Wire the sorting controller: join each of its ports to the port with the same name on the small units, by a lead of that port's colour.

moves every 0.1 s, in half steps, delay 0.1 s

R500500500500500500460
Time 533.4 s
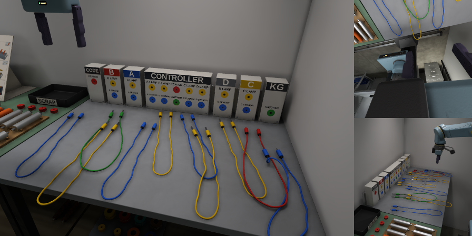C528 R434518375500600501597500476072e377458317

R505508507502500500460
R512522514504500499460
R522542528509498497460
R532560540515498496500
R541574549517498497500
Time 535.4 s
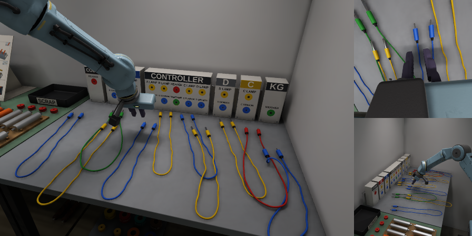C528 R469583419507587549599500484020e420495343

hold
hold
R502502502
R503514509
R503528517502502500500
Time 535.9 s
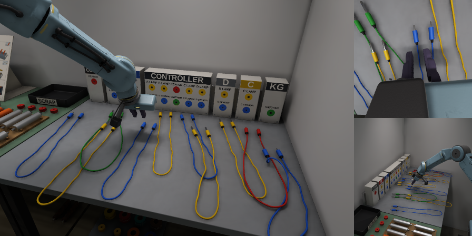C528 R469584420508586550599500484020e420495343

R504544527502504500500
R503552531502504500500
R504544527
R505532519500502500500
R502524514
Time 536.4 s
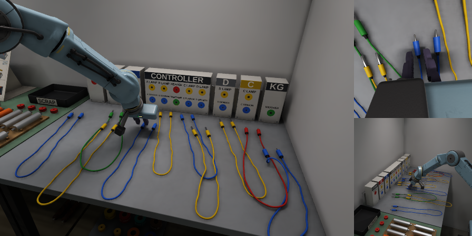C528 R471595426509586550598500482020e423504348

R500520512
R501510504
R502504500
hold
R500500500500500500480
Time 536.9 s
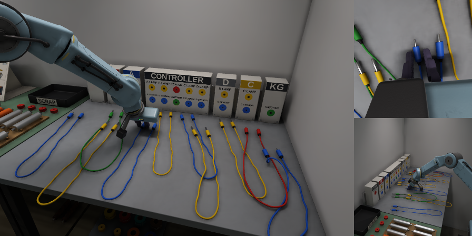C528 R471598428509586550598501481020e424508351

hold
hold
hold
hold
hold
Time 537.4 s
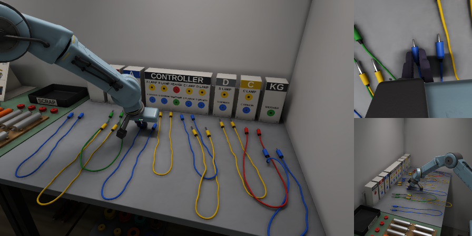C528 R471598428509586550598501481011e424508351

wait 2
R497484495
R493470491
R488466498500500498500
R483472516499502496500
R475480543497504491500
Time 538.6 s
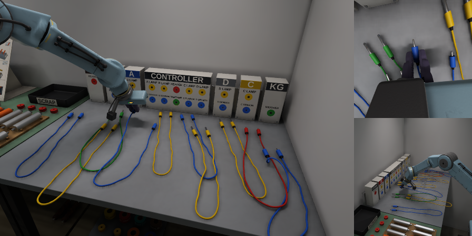C528 R461590444521586547597489477011e407506365

R475496567498504489500
R483496554499502494500
R489498541
R493500533
R497500520
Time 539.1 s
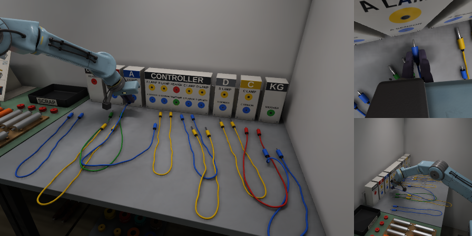C528 R454589461530584545595480474011e395516377

hold
hold
hold
hold
R500500500
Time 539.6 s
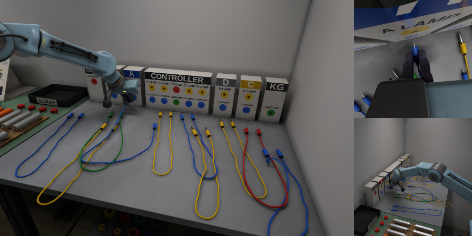C528 R454589464529584545595481474011e395518378

R498502502498500500500
R498502502498502500500
R499502504
R503500509
R502500512
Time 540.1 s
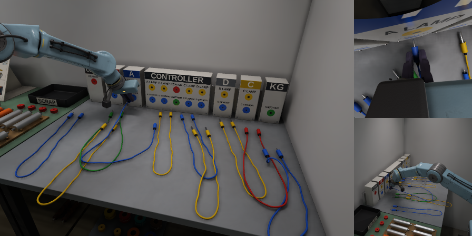C528 R453589464530585544594480474011e394519378

R502500512
R504500513
R506500513
R506500513
R506500513
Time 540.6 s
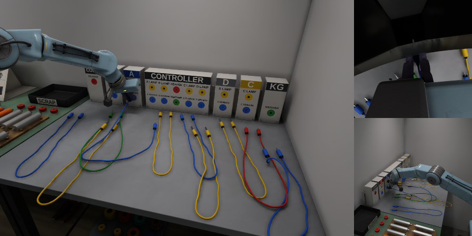C528 R454589467530585543595481474011e395524380

R506500515
R507500517
R507500517
R502502502500500500500
R502502502502500498500
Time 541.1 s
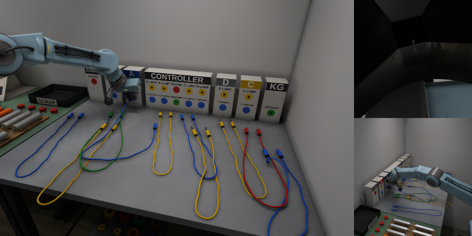C528 R454589468529586542595481474011e396528380

hold
hold
hold
hold
R500500500
hold
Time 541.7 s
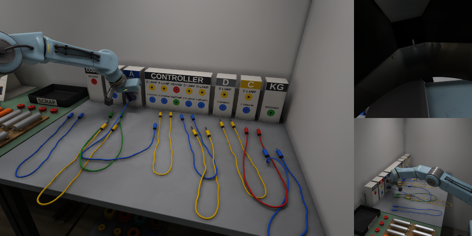C528 R454589468530585543594480474011e396526380

hold
hold
R500500500500500500510
R500500500500500500509
hold
hold
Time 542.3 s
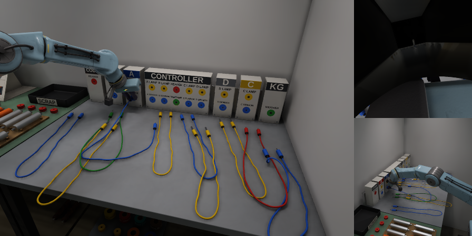C528 R454589468530585543594480474022e396526380

hold
R499492496
R494478487502500498500
R497470469502498500500
R508472449501498504500
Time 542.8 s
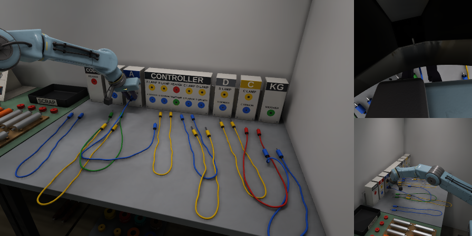C528 R454587467530585544594480474021e395522379

R528484429503498509500
R541494420502496511500
R550500413502496511500
R551502409504496511500
R549500411504496511500
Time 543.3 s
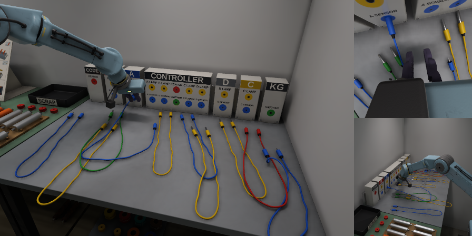C528 R462583448523586546596487476021e404506367

R550500413502496511500
R550500415502498512500
R548500417504498511500
R539500433503496509500
R528500452501498506500
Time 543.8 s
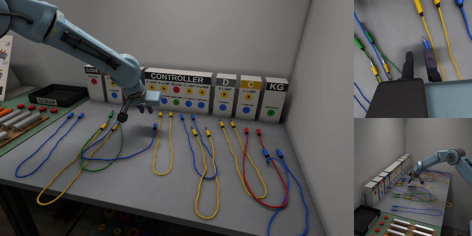C528 R476583425513586550598497479021e420500348

R514502476501498504500
hold
R500500498
hold
hold
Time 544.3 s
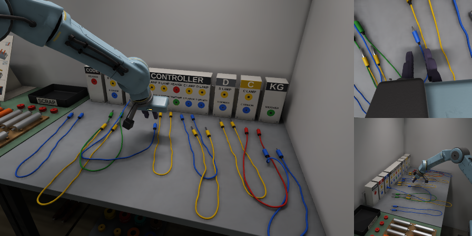C528 R480583418510585551598501480021e425499342

R502504502500498500500
R501508504500492500500
R503514507498486500500
R506520511498478500500
R504524513500476500500
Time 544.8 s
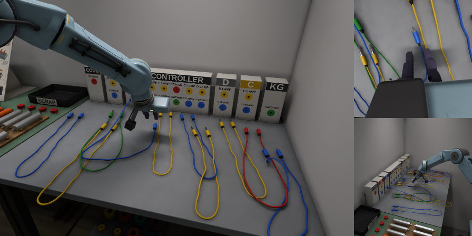C528 R480585419507586551599500486021e427502342

R504522511500478500500
R502522512500484500500
R501530518
R501534518
R501532518
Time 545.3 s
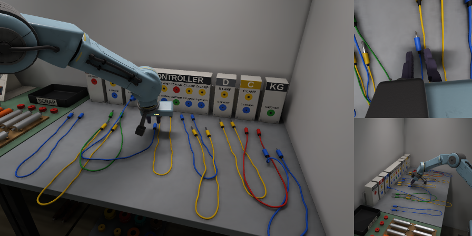C528 R481592423498586551600501502021e432513345

R496524514
R491514509500500498500
R489508504
R493510505
R497510506
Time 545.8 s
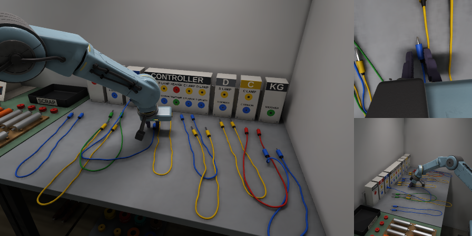C528 R480597426499586551600500502021e432515347

hold
hold
R500500500500500500479
hold
hold
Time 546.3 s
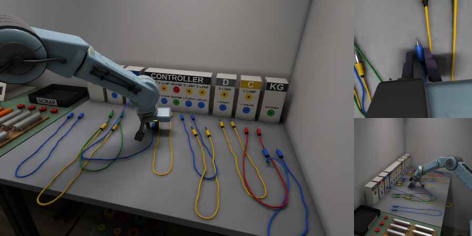C528 R479598427499586551600500502019e432516347

hold
hold
hold
hold
hold
R500484490
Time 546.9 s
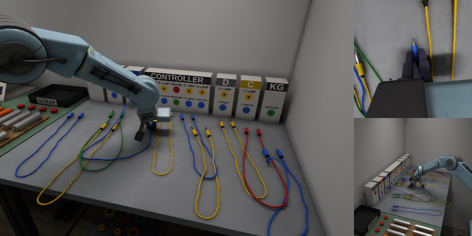C528 R479598427499586551600500502011e432516347

R501470482
R501464480
R499468484
R498482489
R501492496
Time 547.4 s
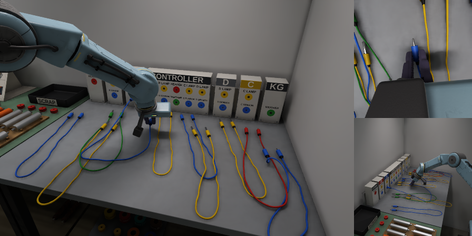C528 R479591422499586551600500502011e431510344

hold
hold
hold
B500495500
B500486500
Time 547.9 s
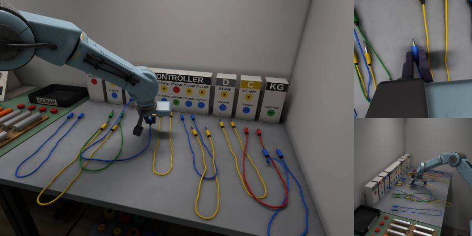C528 R479591422499586551600500502011e431509343

B500475500
B500466500
B500458499
B500450499
B500444500
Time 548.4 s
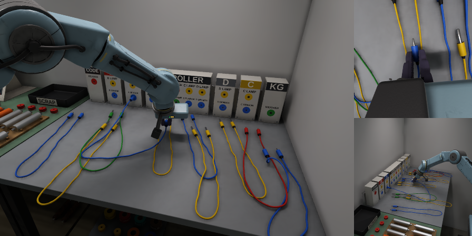C528 R499591417499586551600500502011e451509338

B500439500
B500436499
B500434499
B501435499
B501437500
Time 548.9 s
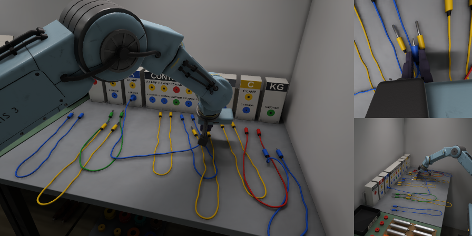C528 R530591409499586551600500502011e478509331

B500440500
R500500498 B500444499
B500451499
B500458500
B500466500
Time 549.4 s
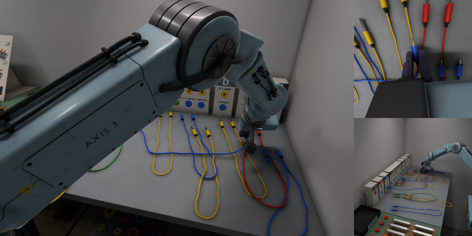C528 R560591402499586551600500502011e508509324

B500477500
B500486500
hold
hold
hold
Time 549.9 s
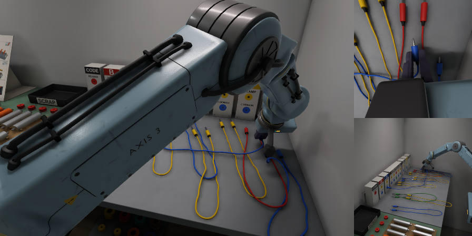C528 R569591400499586551600500502011e520509321

hold
hold
hold
R485500508
R467500519500502500500
R446498534500506500500
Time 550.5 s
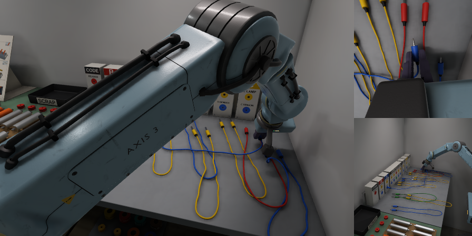C528 R567591400499586551600500502011e519509321

R430496543500506500500
R417498548500506500500
R413498549500508500500
R413498549500508500500
R413496553500506500500
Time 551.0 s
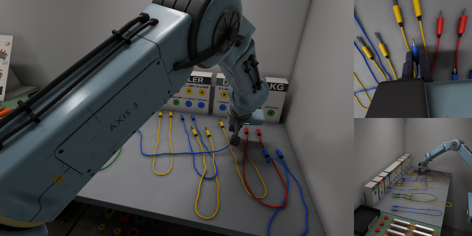C528 R548590411502586551600500496011e508502329

R413498551498506500500
R415498551500508500500
R413496553500508500500
R413498551500506500500
R413498551500506500500
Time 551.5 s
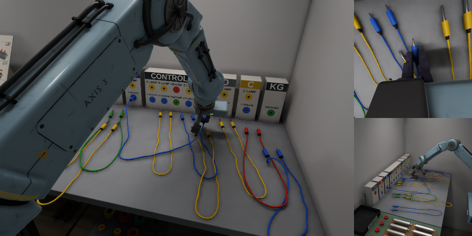C528 R524590425505586551599500489011e491498341

R413498551500508500500
R413498553500508498500
R413498551500506498500
R413498551500506500500
R415496551500508500500
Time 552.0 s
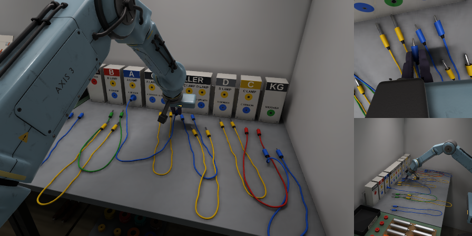C528 R499589439509586550598500482011e470499351

R415498549500508500500
R422498546500506500500
R440498543500504500500
R457500542
R476500539502502500500
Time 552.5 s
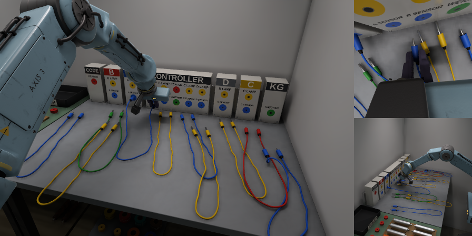C528 R478589451512586549597500477011e450506358

R487500532
R495500519500500500500
hold
hold
R500500500
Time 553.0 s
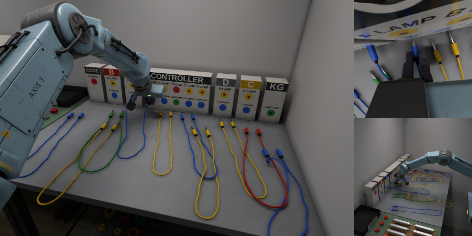C528 R474589458512586550597501476011e447512362

hold
R498502502
R497502504498500500500
R499502508
R502502511
R504500511
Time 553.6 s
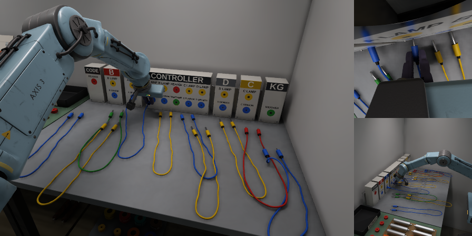C528 R474589459512586549597500476011e447513362

R504500511
R504500513
R504500515
R506500515
R505500517
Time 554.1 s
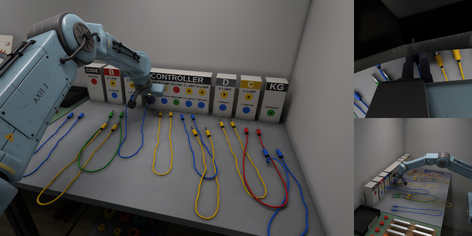C528 R474589461512587548597500475011e448517364

R507500521
R505500519
R506500523
R500502502500500500500
R500502498502500500500
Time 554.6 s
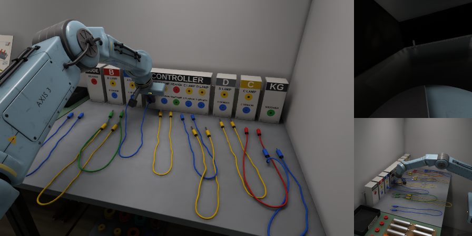C528 R475589463511587547597500476011e448520365

hold
hold
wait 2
R499502496500500498510
hold
R499500496500500500500
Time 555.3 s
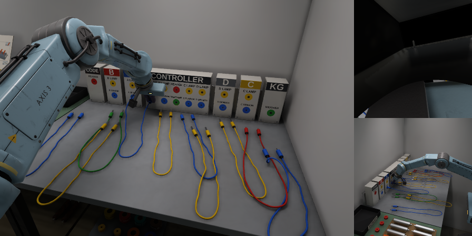C528 R475589463512587549597500476011e448518364

hold
R500500498
hold
R500498498
R500484490
